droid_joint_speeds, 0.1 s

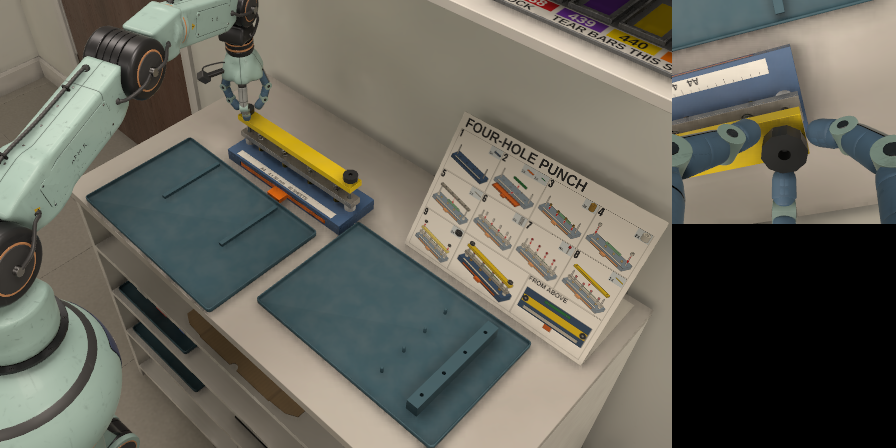R joints -20 66 38 -2 71 -26, 655 242 131, 1 -1 -100, 69 73 0, 37, tips 0 -27 146, 23 13 147, -22 13 147. Torso joints 319. Base. Camera -128 -815 1125, 49 48 -73, 70 -71 0

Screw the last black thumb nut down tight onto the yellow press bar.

[0.00, 0.01, -0.02, -0.01, 0.03, -2.06, 0.74, 0.000, 0.000, 0.000, 0.000, 0.000, 0.000, 0.000, 0.000, 0.000, 0.000, 0.000, 0.000, 0.00]
